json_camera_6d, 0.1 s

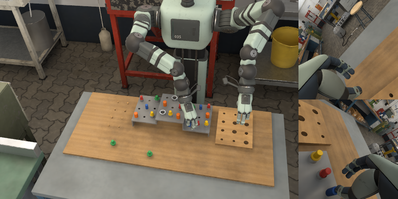R 198 113 1516, 7 70 71, 28 66 -69, 25, tips 12 21 104, 20 58 105, 6 59 106, -8 34 56. L 380 79 1360, 7 70 71, 14 -71 69, 26, tips 12 -19 104, 20 -58 105, 5 -59 105, -8 -34 55. Base. Camera 2103, -7 -70 -71
{"right": {"position": [0.198, 0.113, 1.516], "rotation": [0.956, -0.252, 0.150, 0.284, 0.665, -0.691], "gripper": 0.025, "thumb": [0.012, 0.021, 0.104], "index": [0.020, 0.058, 0.105], "middle": [0.006, 0.059, 0.106], "ring": [-0.008, 0.034, 0.056]}, "left": {"position": [0.380, 0.079, 1.360], "rotation": [-0.988, -0.055, 0.148, 0.143, -0.709, 0.691], "gripper": 0.026, "thumb": [0.012, -0.019, 0.104], "index": [0.020, -0.058, 0.105], "middle": [0.005, -0.059, 0.105], "ring": [-0.008, -0.034, 0.055]}, "base": [0.000, 0.000, 0.000]}

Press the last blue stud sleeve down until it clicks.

{"right": {"position": [0.197, 0.123, 1.527], "rotation": [0.956, -0.249, 0.155, 0.285, 0.668, -0.687], "gripper": 0.025, "thumb": [0.013, 0.020, 0.105], "index": [0.020, 0.058, 0.105], "middle": [0.006, 0.059, 0.106], "ring": [-0.008, 0.034, 0.055]}, "left": {"position": [0.380, 0.083, 1.359], "rotation": [-0.988, -0.056, 0.147, 0.143, -0.712, 0.688], "gripper": 0.026, "thumb": [0.013, -0.020, 0.105], "index": [0.020, -0.059, 0.105], "middle": [0.005, -0.058, 0.105], "ring": [-0.008, -0.034, 0.055]}, "base": [0.000, 0.000, 0.000]}
